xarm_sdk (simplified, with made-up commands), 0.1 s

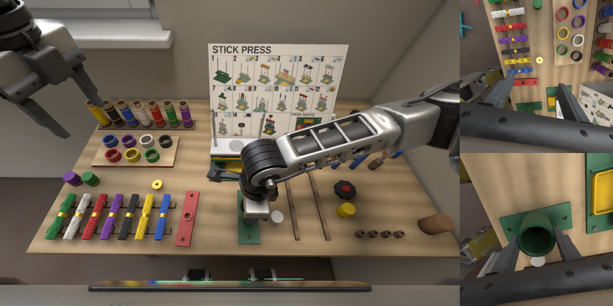R 270 -52 74, 0 0 -100, 100 -1 0, 56. L 350 261 310, 0 0 -100, 94 -34 0, 69. Base. Head 0 55. Camera 112 0 536, 57 0 -82, 0 -100 0
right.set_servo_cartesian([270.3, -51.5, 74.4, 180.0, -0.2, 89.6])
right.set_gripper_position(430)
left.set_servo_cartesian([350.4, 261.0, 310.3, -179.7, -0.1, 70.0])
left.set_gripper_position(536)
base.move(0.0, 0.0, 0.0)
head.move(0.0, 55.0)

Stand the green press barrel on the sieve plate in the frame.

right.set_servo_cartesian([270.2, -51.5, 79.9, 179.9, -0.2, 90.3])
right.set_gripper_position(289)
